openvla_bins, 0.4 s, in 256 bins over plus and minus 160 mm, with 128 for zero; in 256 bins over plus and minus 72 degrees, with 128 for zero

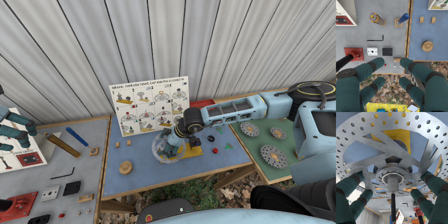R -14 155 558, -46 58 67, 0 76 -66, 80, tips 19 -47 130, 19 49 131, -19 40 131, -19 -42 131. L -410 75 327, 0 66 75, 98 -16 14, 24, tips 19 20 131, 19 -20 131, -19 -20 131, -19 20 131. Base. Camera 1395, 0 -66 -76

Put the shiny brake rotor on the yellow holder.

127 129 127 128 123 122 221 128 117 128 128 139 128 128 140 128 128 117 128 128 128 128 128 128 128 54 128 128 128 128 128 128 128 128 128 128 128 128 128 128 128
